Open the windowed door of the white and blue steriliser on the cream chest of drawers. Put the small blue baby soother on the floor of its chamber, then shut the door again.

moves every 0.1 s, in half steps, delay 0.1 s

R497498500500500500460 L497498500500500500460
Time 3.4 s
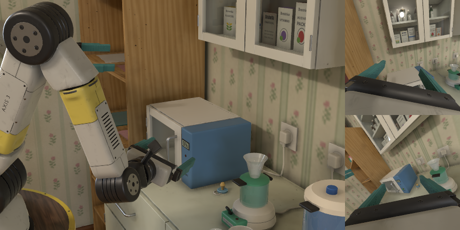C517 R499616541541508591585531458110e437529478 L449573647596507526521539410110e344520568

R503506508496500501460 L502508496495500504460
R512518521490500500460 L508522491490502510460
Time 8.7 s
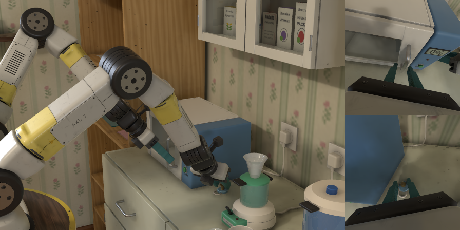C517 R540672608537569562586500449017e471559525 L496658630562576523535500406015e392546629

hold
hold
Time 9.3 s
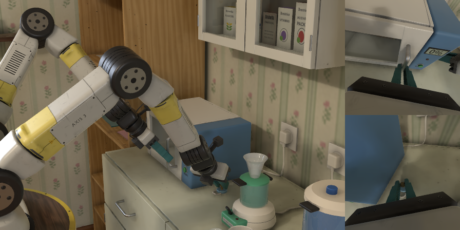C517 R539672607537569562586500449016e470558525 L496658630562576522534500406010e391546629

R485462481502500499500 L477498493500508500500
R484458480 L477498493500508500500
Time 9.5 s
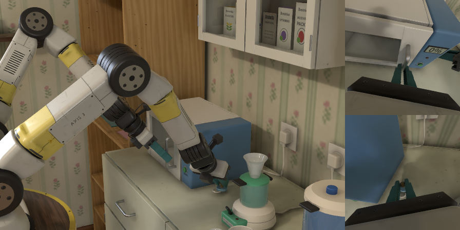C517 R539668605537569562586500449016e468555522 L494658629562576520531500405010e389545630

R486464483502500499500 L481498495500506500500
R490474487 L485498497500504500500
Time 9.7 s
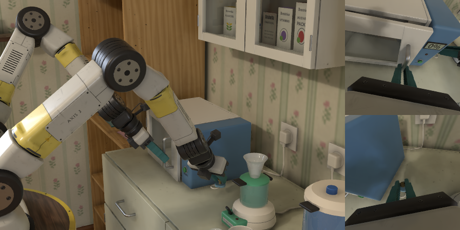C517 R537663603538569562586500449016e466551520 L492658628563575518528500404010e387545630

R494488492 L492498499500502500500
hold
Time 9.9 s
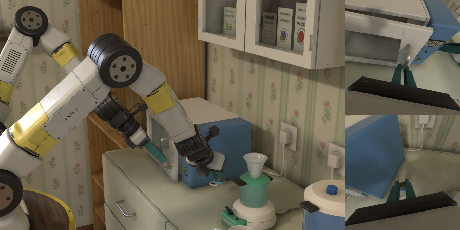C517 R536661602538568563586500448016e466550518 L491658628563575517526500403010e386545630

R499498498
hold
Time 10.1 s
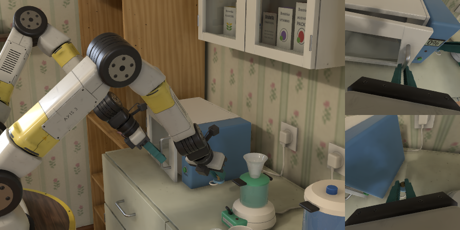C517 R536661602538568563586500449016e466550518 L491658628563576517526500403010e386545630

R493498498 L494498499500500500500
R475498494 L476498496500504500500
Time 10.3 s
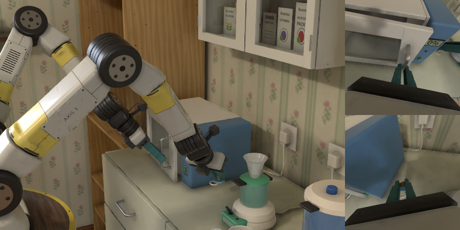C517 R536661602538568563586500449016e466550518 L491658628563576517526500403010e386544630

R455498487 L453498491500510500500
R431496480 L427498491500514500500
